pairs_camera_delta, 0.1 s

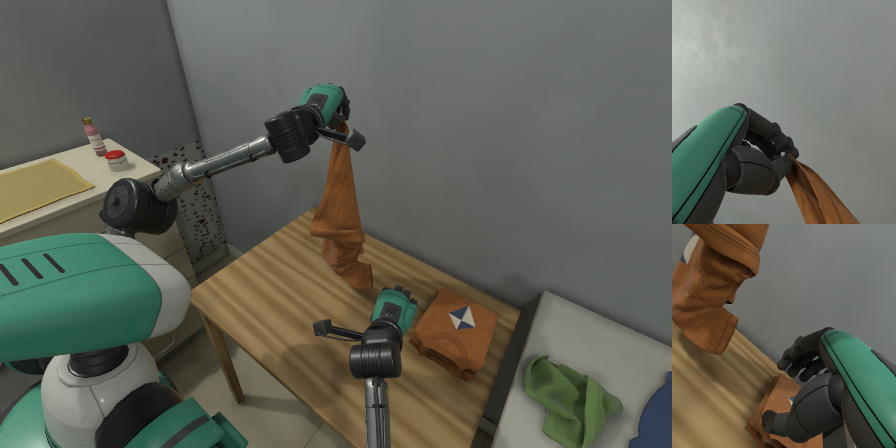R 110 198 695, 14 44 89, 36 -86 37, 48, tips 15 15 125, 21 78 125, 4 78 125, -12 79 122, -27 81 109. L 8 -222 679, 23 6 97, -22 97 -1, 0, tips 16 -51 120, 24 -58 126, 5 -53 124, -12 -49 122, -28 -52 109. Base. Camera 812, 3 -78 -63

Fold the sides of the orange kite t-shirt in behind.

R: position x=+0 y=+1 z=+0 rotation rx=-1.4 ry=-0.5 rz=+0.5 grip=+1 thumb thumb_x=+0 thumb_y=+0 thumb_z=+0 index index_x=+0 index_y=+1 index_z=+0 middle middle_x=+0 middle_y=+0 middle_z=+0 ring ring_x=+0 ring_y=+0 ring_z=+0 little little_x=+0 little_y=+0 little_z=+0 | L: position x=+1 y=+13 z=+9 rotation rx=+0.1 ry=-2.5 rz=-2.0 thumb thumb_x=+4 thumb_y=-22 thumb_z=-13 index index_x=-5 index_y=+23 index_z=-10 middle middle_x=+0 middle_y=+7 middle_z=-4 little little_x=+0 little_y=-1 little_z=+0 | base forward=+0 left=+0 turn_left=+0.0
